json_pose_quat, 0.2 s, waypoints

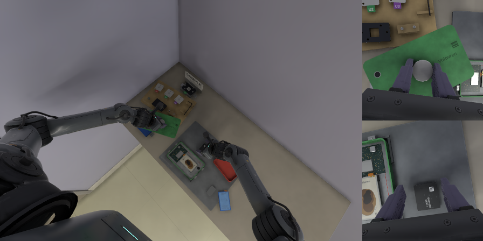R 447 49 37, 7 42 -90, 99 -16 1, 68. L 409 305 123, 39 -12 -91, -30 -95 -1, 37. Base. Camera 206 32 983, 30 21 -93, 57 -82 0
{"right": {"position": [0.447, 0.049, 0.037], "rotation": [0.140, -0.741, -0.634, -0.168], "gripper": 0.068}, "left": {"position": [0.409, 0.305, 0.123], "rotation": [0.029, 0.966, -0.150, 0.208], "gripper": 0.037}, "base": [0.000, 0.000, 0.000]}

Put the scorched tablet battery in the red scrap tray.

{"right": {"position": [0.419, 0.054, 0.057], "rotation": [0.140, -0.743, -0.633, -0.164]}, "left": {"position": [0.408, 0.305, 0.122], "gripper": 0.027}}
